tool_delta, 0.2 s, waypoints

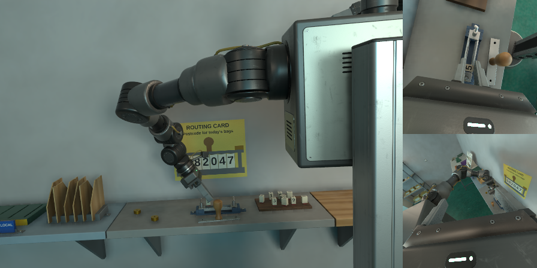R 349 -138 944, -94 29 17, 23 18 96, 110. L 2 391 1167, 56 83 -1, -2 0 -100, 19. Base. Camera 451, -1 13 99, 100 7 0

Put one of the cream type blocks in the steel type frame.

R500500500 L494500506500501500493 B500500500
